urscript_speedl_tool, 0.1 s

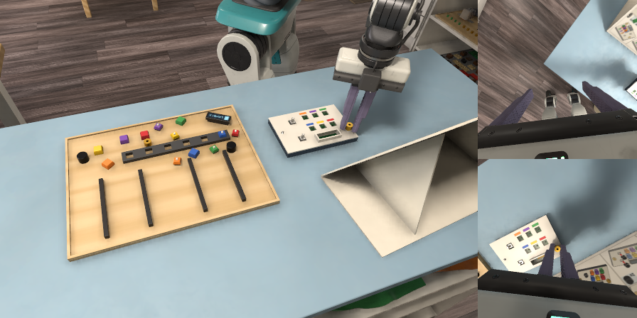R 261 516 551, 0 100 0, 96 0 -28, 15. L 520 319 902, 0 100 0, -41 0 -91, 128. Base. Camera 552, 2 76 65, 100 -3 0

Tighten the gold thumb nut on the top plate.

speedl(in_tool([0.000, 0.008, 0.000, 0.00, 0.08, 0.05]), a=5) # right
rq_move(206) # right
speedl(in_tool([0.000, 0.000, 0.000, 0.00, 0.00, 0.00]), a=5) # left
rq_move(0) # left
set_base([0.000, 0.000, 0.00])
